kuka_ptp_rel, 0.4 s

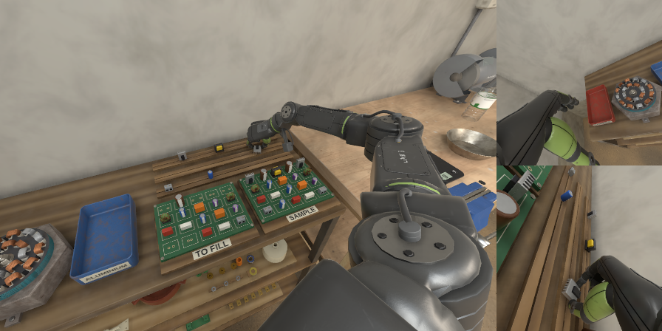R joints 65 70 -79 65 116 -36 -78, 560 -524 16, 32 -28 -91, 67 74 1, 12, tips 15 27 124, 15 65 125, 7 44 64, -10 41 57, -22 41 51. L joints -10 119 26 104 105 -63 28, 462 370 330, 0 0 -100, -100 0 0, 96, tips 15 12 123, 21 -106 124, 4 -106 125, -13 -107 122, -28 -104 102. Torso joints 433. Base. Head -42 43. Camera 84 -56 545, 54 -48 -69, -66 -75 0

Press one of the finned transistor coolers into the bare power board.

R: PTP_REL {A1 7.30, A2 2.65, A3 -9.23, A4 10.93, A5 -32.34, A6 6.27, A7 47.18}
R: GRIP(0.0)
R: SET_middle({middle_x 0.0, middle_y 1.0, middle_z -1.4})
L: PTP_REL {A1 -0.07, A2 0.06, A3 0.02, A4 -0.04, A5 0.02, A6 0.04, A7 0.00}
